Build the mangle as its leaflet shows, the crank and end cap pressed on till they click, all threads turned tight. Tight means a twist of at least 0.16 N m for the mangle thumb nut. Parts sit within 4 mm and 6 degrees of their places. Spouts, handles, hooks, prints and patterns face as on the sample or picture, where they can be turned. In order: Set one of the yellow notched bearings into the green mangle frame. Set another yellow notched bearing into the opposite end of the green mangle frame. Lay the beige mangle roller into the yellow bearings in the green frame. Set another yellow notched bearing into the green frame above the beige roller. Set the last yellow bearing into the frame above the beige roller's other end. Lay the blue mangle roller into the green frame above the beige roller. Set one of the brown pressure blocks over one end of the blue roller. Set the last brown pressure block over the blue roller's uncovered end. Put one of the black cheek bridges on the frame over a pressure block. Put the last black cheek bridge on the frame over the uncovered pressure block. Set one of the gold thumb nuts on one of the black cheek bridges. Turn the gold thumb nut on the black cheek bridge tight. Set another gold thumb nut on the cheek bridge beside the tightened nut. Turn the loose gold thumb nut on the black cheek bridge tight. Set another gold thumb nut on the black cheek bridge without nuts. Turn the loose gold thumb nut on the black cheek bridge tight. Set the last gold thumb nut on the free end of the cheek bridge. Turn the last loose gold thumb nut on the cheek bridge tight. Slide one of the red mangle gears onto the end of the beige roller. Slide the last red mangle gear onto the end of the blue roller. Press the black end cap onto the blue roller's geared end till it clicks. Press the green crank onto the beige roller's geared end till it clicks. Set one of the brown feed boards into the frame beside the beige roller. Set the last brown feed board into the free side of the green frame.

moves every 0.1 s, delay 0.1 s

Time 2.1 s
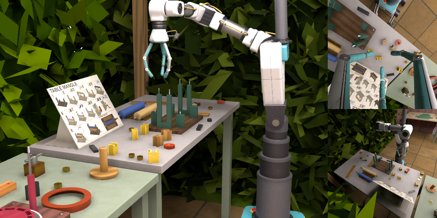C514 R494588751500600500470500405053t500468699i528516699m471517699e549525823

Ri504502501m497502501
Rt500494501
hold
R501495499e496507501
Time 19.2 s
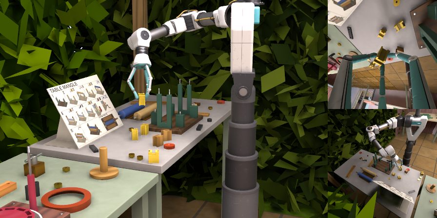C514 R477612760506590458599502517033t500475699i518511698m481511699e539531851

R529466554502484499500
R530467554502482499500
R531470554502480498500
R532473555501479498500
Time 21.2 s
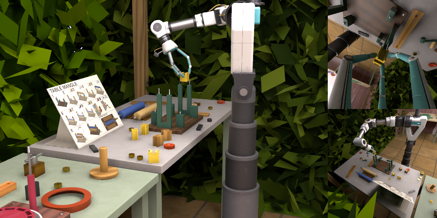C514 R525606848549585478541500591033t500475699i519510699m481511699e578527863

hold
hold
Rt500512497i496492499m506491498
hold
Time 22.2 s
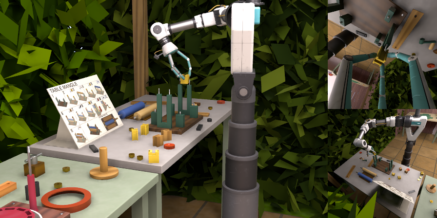C514 R525608849549585479540500592033t500475699i519510699m481511699e578527863

R503498498502500506500
R505497497505500510500
R507497497507501514500
R506498496506501514500i494492497
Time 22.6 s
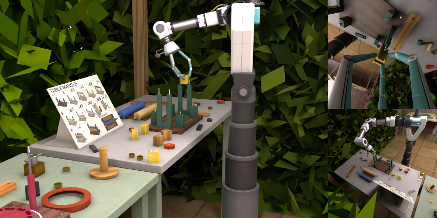C514 R526608849541590483540500592033t500475699i519510699m481511699e585526863

R505499496505501511500
R503502497
R502503498501500503500
R502503498500500500500
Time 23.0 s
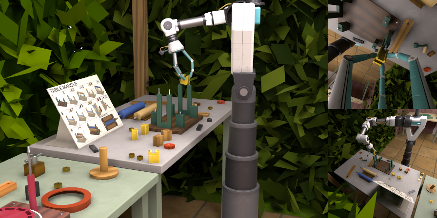C514 R526609848531594486541500591033t500475699i519510699m481511699e591526863

R503501498499500499500
R501501499498500495500
R498502500497500492500
R495503501495500489500
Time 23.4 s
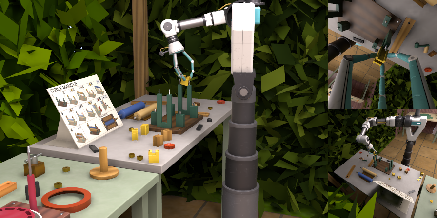C514 R527610848535592485541500591033t500475699i519510699m481511699e589526863

R494504501495500488500
R495505501496500490500
R497508500497500493500
R499517499
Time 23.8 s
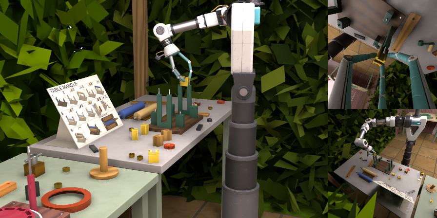C514 R525612849546587480541499591033t500475699i519510699m481511699e580528863

R501526499
R501534499
R501538499e487505499
R501540499e488508498
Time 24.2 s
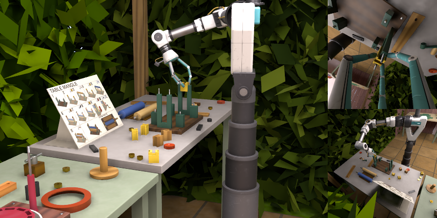C514 R525622849547586479541500591033t500475699i519510699m481511699e576530862

R501541499e486508498
R501541499
R501540499
R501535499
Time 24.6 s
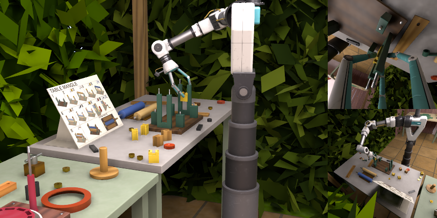C514 R525637849547586479541500591033t500475699i519510699m481511699e571533862

R501529499
R501521499
R501514499
hold
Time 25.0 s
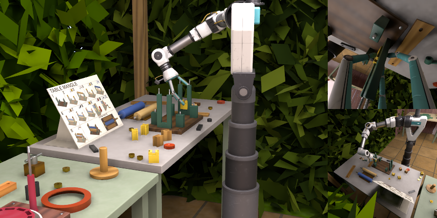C514 R525645849547586479541500591033t500475699i519510699m481511699e568536861

hold
hold
R501499498
hold
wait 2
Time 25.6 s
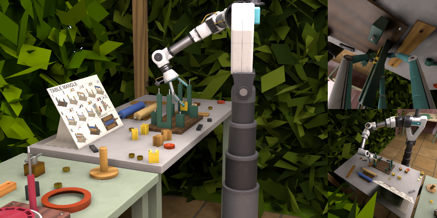C514 R525645849547586479541500591034t500474699i519511699m481511699e568536861

Rt500509498i497494499m504493498
Rt500503499i499498499m501498499
Rt500499500i501500500m499500500
Rt500499500i501500500m499500500
Rt500498500i502501500m498501500
Rt500498500i502501500m498501500
Rt500494500i507504500m493504500
Rt500495500i507504500m493504500
Rt500498500
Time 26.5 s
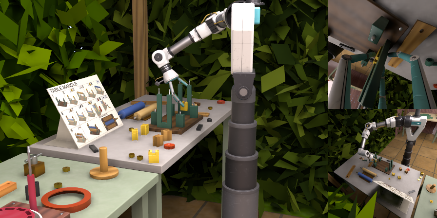C514 R525645849547586479541500591048t500468699i526515699m474515699e568536861

hold
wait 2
R501492499
R501484499
R500469499
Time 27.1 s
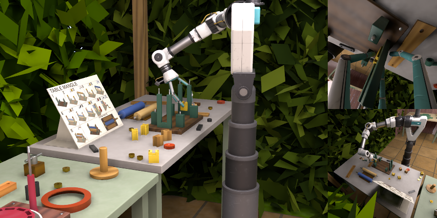C514 R525644849547586479541500591051t500468699i528516699m472516699e569535861

R500457499
R501446499
R501440498
R501438498
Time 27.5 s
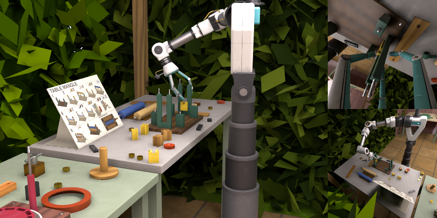C514 R525631849546586479541500591051t500468699i528516699m472516699e575531862

R501437498
R501437499
R501439497t500498500i502501500m498501500
R499447487500499501500
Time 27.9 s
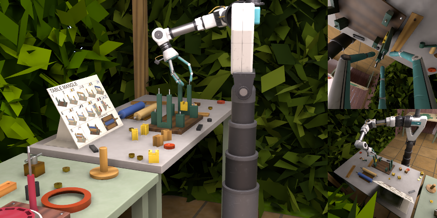C514 R525608849546586479541500591052t500468699i528516699m472517699e579527863

R496459473500498504500t500498500
R493474455500497507500
R490486441500497510500
R489495432500496512500e500497501
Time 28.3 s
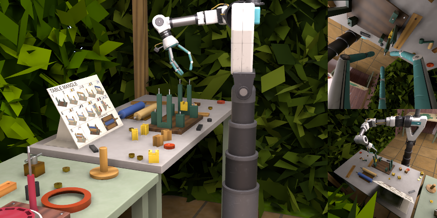C514 R523598840542589481539502592055t500466699i529517699m471517699e581526863

R488498429501496513500e497496501
R488498428501496513500
R488499428500496513500
R489500428500496513500
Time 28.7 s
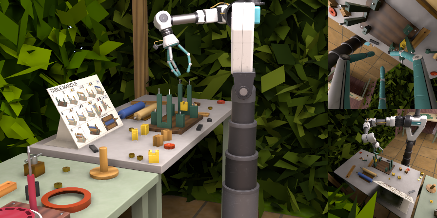C514 R519598818530594484534505594055t500466699i529517699m471517699e578524863

R489502428500496514500
R489504428501496514500
R489507428501496514500e465498495
R489510428501496514500
